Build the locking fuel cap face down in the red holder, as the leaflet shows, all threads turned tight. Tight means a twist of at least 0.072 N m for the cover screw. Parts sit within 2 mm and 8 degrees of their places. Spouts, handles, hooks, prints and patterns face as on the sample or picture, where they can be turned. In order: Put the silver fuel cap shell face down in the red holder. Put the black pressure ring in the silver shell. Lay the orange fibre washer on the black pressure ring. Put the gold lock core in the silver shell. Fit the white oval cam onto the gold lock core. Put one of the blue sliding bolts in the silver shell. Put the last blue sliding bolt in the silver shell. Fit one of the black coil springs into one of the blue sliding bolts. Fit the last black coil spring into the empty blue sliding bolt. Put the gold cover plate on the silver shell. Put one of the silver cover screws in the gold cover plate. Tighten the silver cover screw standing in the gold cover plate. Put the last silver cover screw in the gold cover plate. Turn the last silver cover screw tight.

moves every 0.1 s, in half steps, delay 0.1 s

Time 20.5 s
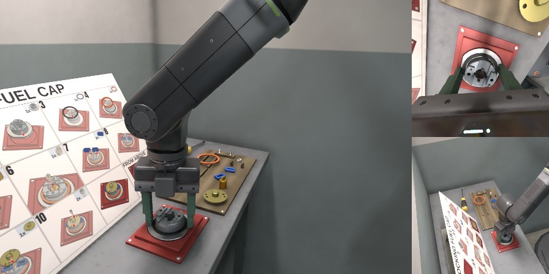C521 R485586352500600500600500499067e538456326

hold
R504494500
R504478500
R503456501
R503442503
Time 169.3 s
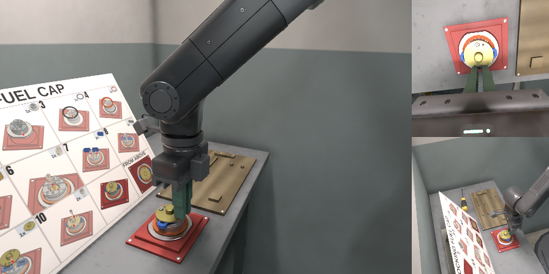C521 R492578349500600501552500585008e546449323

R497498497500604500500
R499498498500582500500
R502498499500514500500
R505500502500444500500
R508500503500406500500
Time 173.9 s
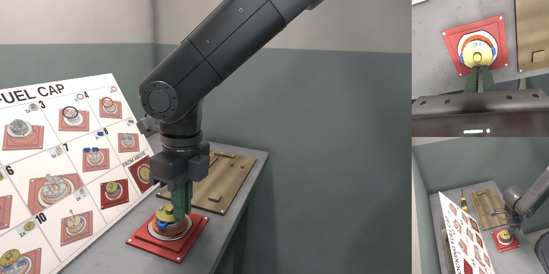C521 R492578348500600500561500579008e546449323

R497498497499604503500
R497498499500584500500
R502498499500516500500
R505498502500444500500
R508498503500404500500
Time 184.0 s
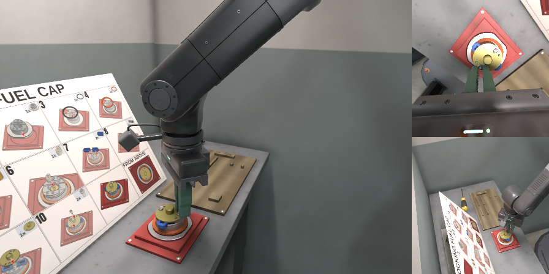C521 R492579350500600500452500588008e546449325

R502498495500594500500
R502498495500610500497
R502498493501614502500
R500498494501614502500
R498498494500614500500
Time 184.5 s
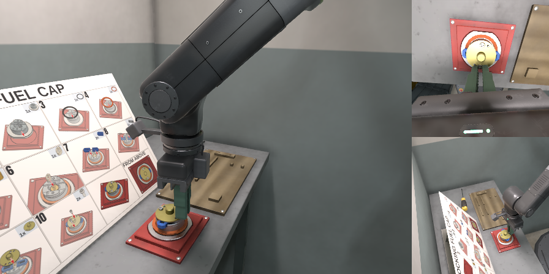C521 R492579349500600500532500595008e546449324

R496498495498612501506
R497498497498604501500
R497498499500584500500
R503498501500514500500
R505498502501442502500
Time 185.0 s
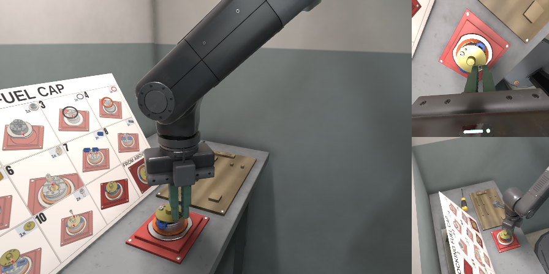C521 R491579348500600500597500526011e545449323

R508498503501406502500
R508498503500392500500
R506498504500386500500
R505500507500386500500
R503500507502386499500
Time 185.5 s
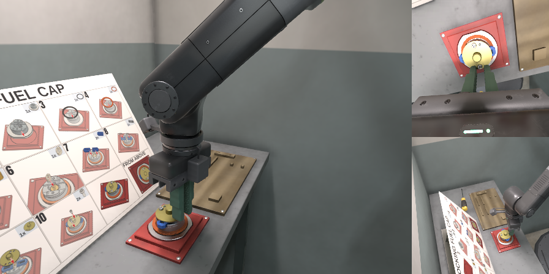C521 R492579349500600500546500589014e546449323

R502498506502388499494
R501498504500396500500
R500498506500416500500
R501498502500486500500
R503498497500558500500
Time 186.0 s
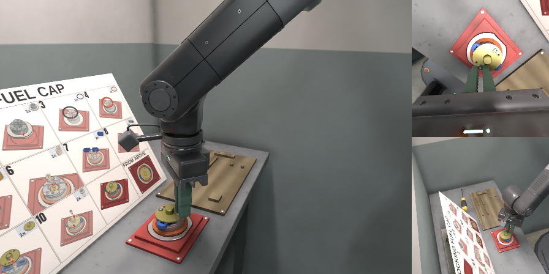C521 R492579350500600500452500588008e546449324

R504498494500594500500
R503498492500608500497
R502498493501614502500
R500498494501614502500
R498498494498614501500
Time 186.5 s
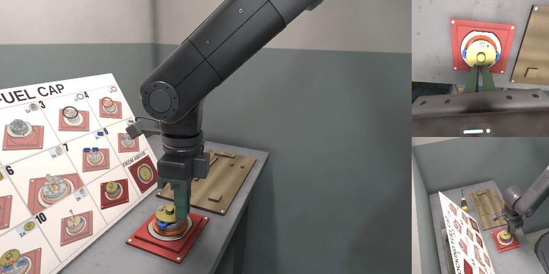C521 R492579349500600500532500595008e546449323

R497498497498612501505
R497498497500604500500
R499498498500584500500
R502498499500516500500
R505498502500444500500
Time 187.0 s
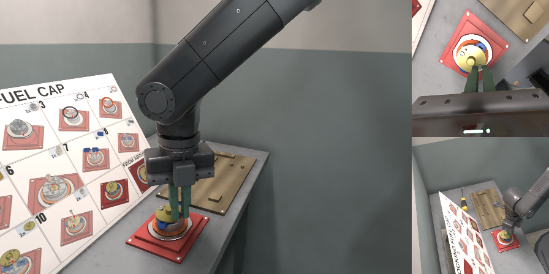C521 R491579348500600500597500526008e545449323

R508498503500404500500
R508500503500390500500
R506500504500386500500
R505498507500386500500
R503498507500386500500
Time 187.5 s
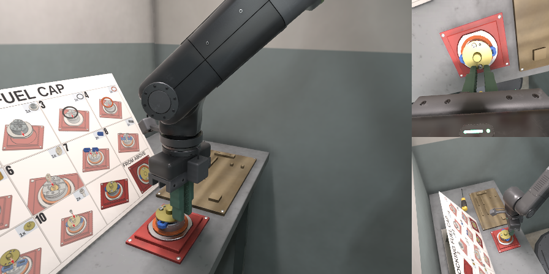C521 R492579349500600500546500589013e546449323

R503498507500390500495
R502498506500408500500
R501498504500432500500
R501500502500464500500
R502500499500488500500
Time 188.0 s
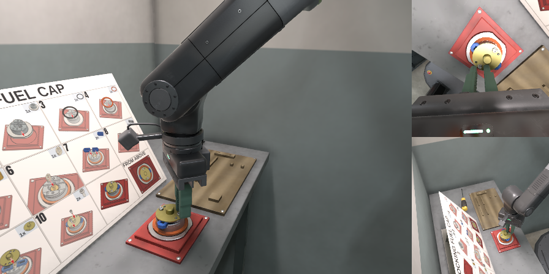C521 R492579350500600500458500591013e546449324

R502500499
hold
R502500499500502500497
hold
hold
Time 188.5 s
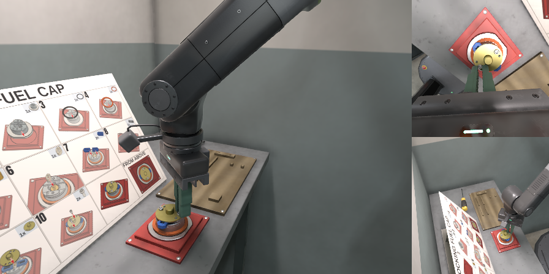C521 R492579350500600500453500589007e546449324

R502500499501526502500
R503500497501556502500
R502500495500582500500
R502500493500602500500
R502500493500612500500
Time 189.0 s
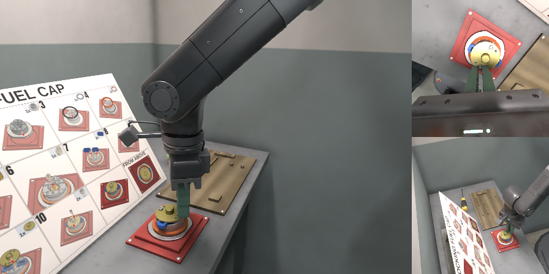C521 R492579350500600500490500599007e546449324

R500500494498616501500
R498500494498614501500
R497500497500612500506
R497500497500604500500
R497498499500584500500
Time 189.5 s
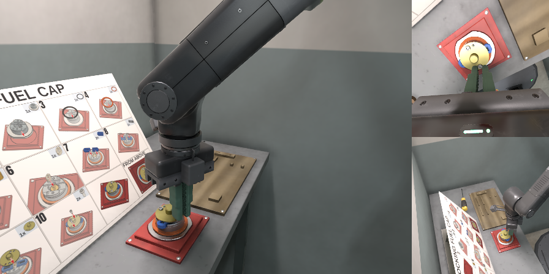C521 R491579348500600500583500556007e546449323

R502498499500516500500
R506498500501442502500
R508498503501404502500
R507498506500390500500
R505498507500386500500
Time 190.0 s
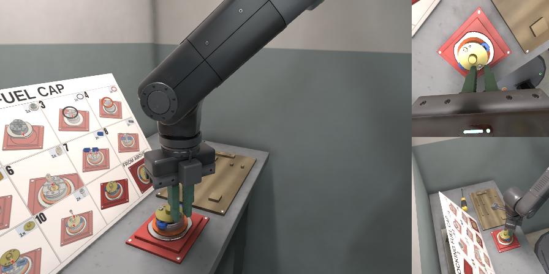C521 R491579348500600500579500561013e546449323

R505498507500386500500
R504498505500386500500
R502500506500388500494
R500500506500396500500
R501498504500418500500
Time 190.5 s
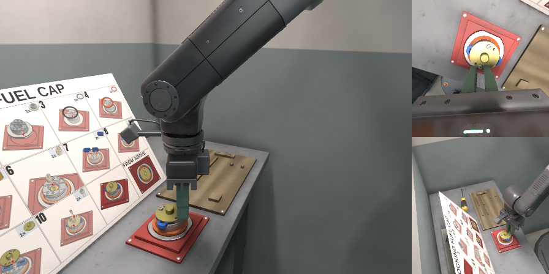C521 R492579350500600500483500599013e546449324

R503498501500486500500
R503498497500556500500
R504498494500596500500
R502498493500610500500
R502498493500612500500
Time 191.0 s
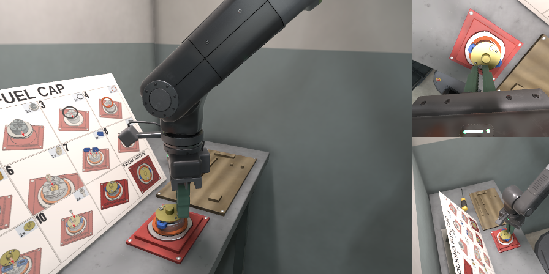C521 R492579350500600500490500599008e546449324

R500498494500614500500
R498498494500614500500
R499498496500612500505
R497498497500604500500
R497498499500584500500
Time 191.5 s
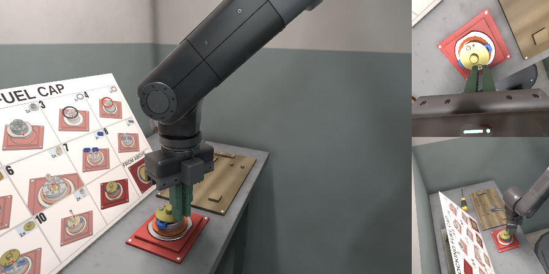C521 R491579348500600500583500556008e546449323

R502498499501514502500
R507500502501442502500
R508498503500404500500
R506498504500392500500
R504500505500388500500
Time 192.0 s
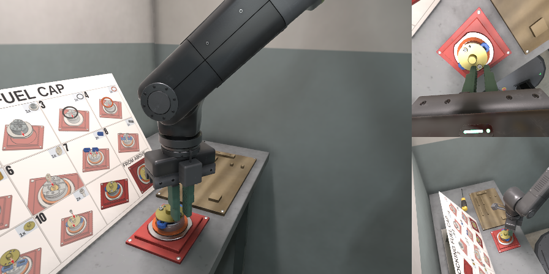C521 R491579348500600501579500561013e546449323

R505500507500386500500
R505498507500386500500
R503498507500388500494
R500500506500396500500
R500500504502416499500
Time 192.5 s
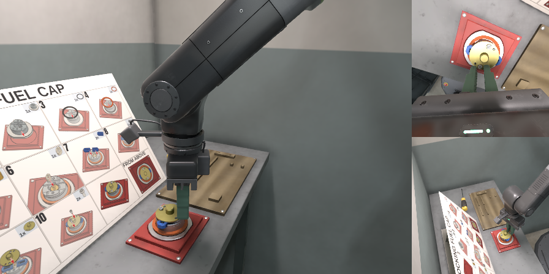C521 R492579350500600500483500599013e546449324

R502498499502484499500
R505498496500558500500
R504498494500596500500
R502498493500610500500
R500498494501614502500
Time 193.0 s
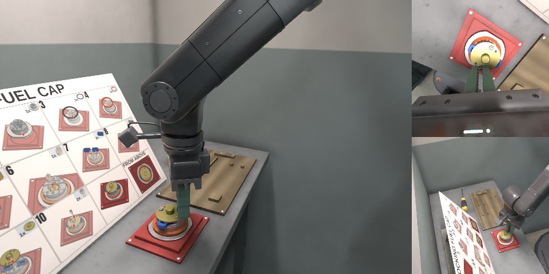C521 R492579350500600500490500599008e546449324

R500498494501614502500
R499498496498614501500
R497498497498612501505
R497498497500604500500
R497498499500582500500
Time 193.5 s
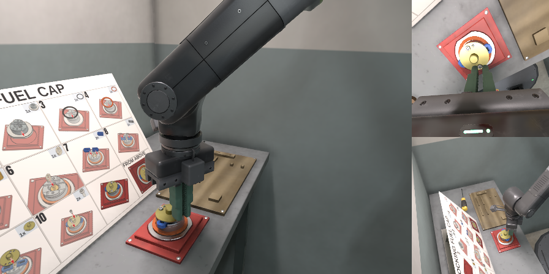C521 R491579348500600500583500556008e546449323

R500498500500514500500
R507500502500444500500
R510498503501406502500
R508498503501390502500
R506498504500386500500
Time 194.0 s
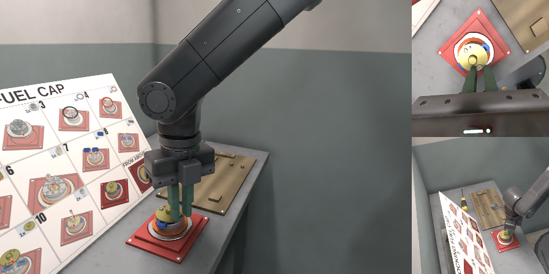C521 R491579348500600500579500561013e546449323

R505500507502386499500
R503500507500386500500
R503498507500388500494
R500498506500396500500
R501498504500418500500
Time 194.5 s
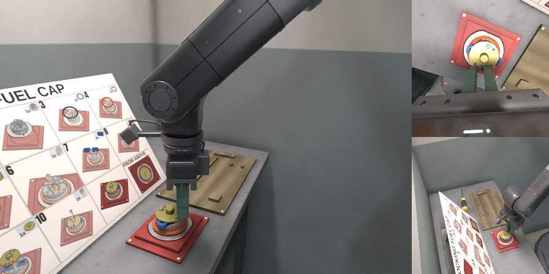C521 R492579350500600500483500599013e546449324

R502500499500486500500
R503500497501556502500
R502500495500594500500
R503500492500610500500
R502500493500614500500
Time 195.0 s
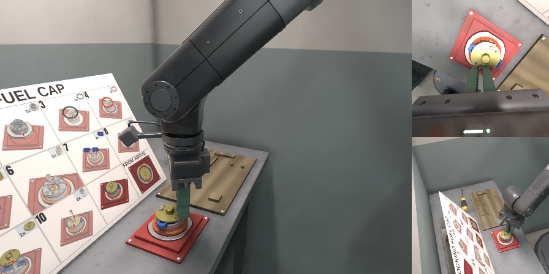C521 R492579350500600500489500599008e546449324

R500500494500614500500
R498498494500614500500
R498498494500612500505
R497498497498604501500
R497498499498584501500
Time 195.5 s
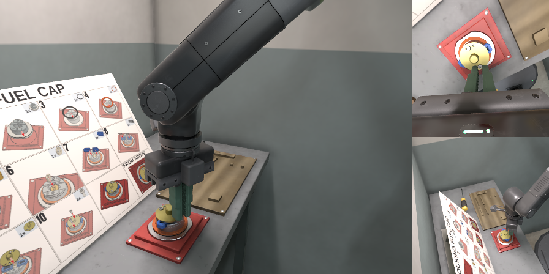C521 R491579348500600500583500556008e546449323

R503498501500516500500
R505498502501442502500
R507500502501404502500
R508500503500390500500
R507498506500386500500
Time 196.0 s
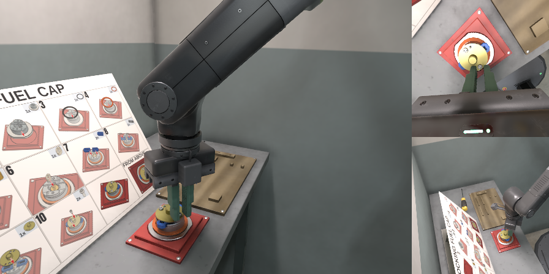C521 R491579348500600500579500561013e546449323

R505498507500386500500
R505498507502386499500
R502500506502390499494
R500500504500410500500
R500498504500432500500
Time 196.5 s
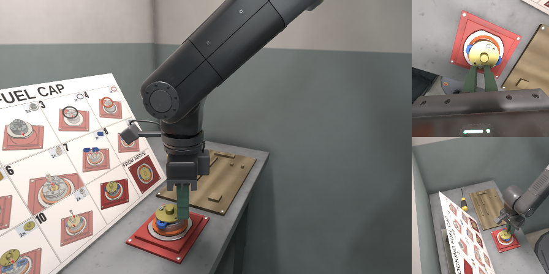C521 R492579350500600500494500600013e546449324

R503498503500462500500
R503498501
R502498499
hold
hold
hold
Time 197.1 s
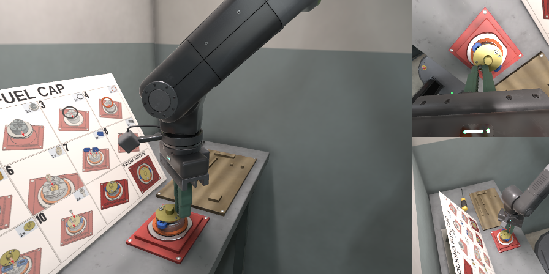C521 R492579350500600500453500588008e546449324

R504498499500526500500
R503498497500556500500
R502498495501584502500
R502498493501604502500
R502498493498612501500
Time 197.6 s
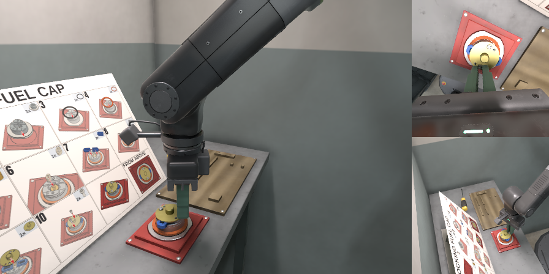C521 R492579349500600501501499600008e546449324

R500498496498612501500
R499498496500614500500
R497498497500612500505
R497498497500604500500
R497498499500584500500
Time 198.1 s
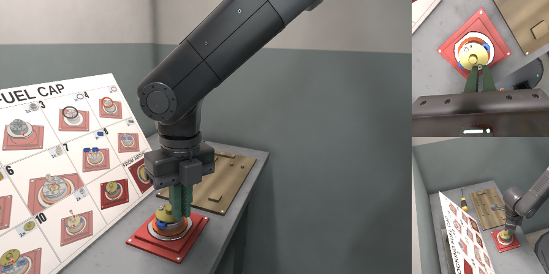C521 R491579348500600500588500548008e546449323

R502500499500516500500
R504500500501444502500
R508498503501404502500
R508498505500390500500
R507500506500386500500
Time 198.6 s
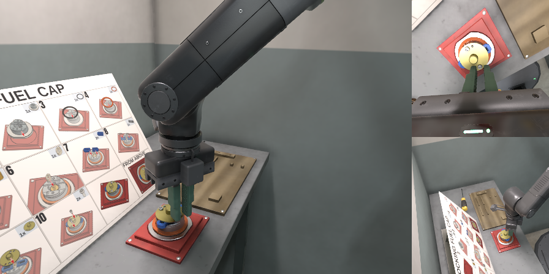C521 R491579348500600500572500569013e546449323

R504500505500386500500
R504498505500386500500
R503498507500388500494
R500498506502396499500
R500500504502416499500
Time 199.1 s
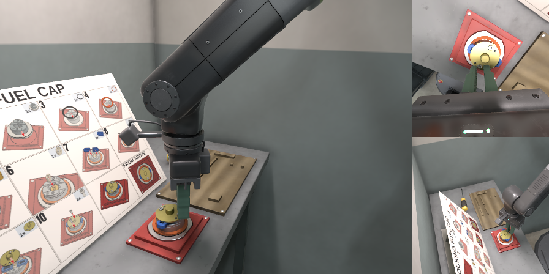C521 R492579350500600500474500597013e546449324

R502500499500484500500
R505498496500558500500
R504498494500596500500
R502498495500610500500
R502498493500614500500
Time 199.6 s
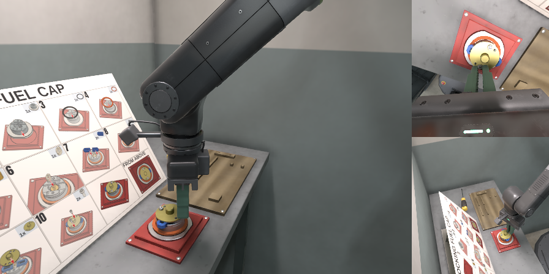C521 R492579349500600500500500600008e546449324

R502498493500614500500
R498498494498614501500
R497498497499612503505
R497500497501604502500
R499500496500584500500
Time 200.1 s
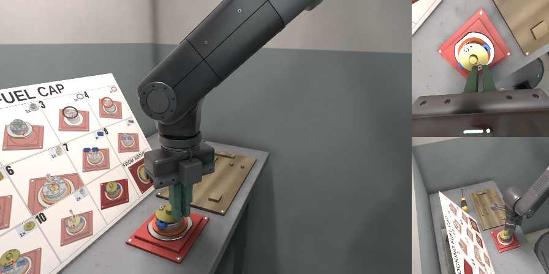C521 R491579348500600500583500556008e546449323

R502498499500514500500
R505498502500442500500
R508500503500404500500
R508500503500392500500
R507498506500388500500
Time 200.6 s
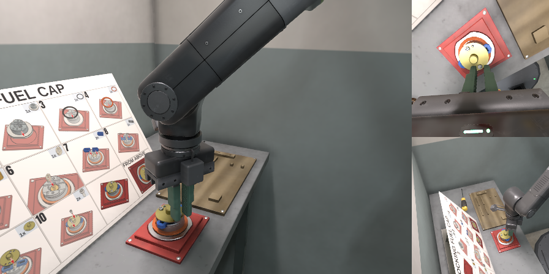C521 R491579348500600500572500569013e546449323

R505498507500386500500
R503500507500386500500
R502500506500390500500
R501500504500414500500
R501500504502442499500
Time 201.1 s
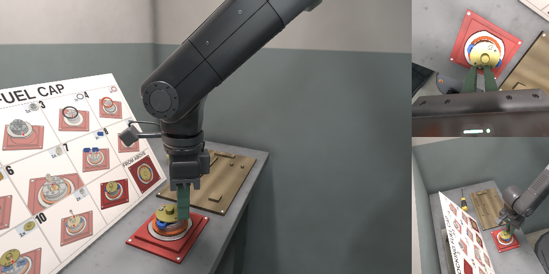C521 R492579350500600500476500597013e546449324

R501500502502460499500
R501500502500474500487
R503500501500488500500
hold
hold
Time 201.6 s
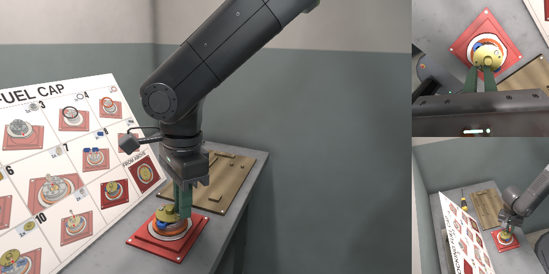C521 R492579350500600500450500587008e545450324

R502498499500504500500
R502498499500522500500
R503498497501544502500
R503498497501554502500
R503498497498550501500
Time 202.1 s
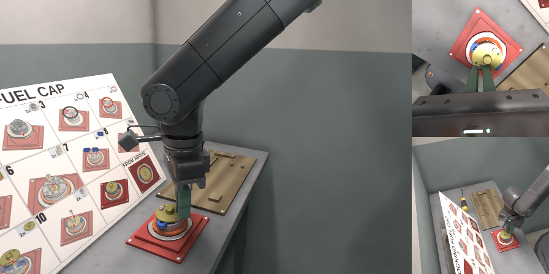C521 R492579350500600501471499596008e546449324

R502498499498532501500
R502498499
hold
hold
R502498499500500500510
R502498499500500500505
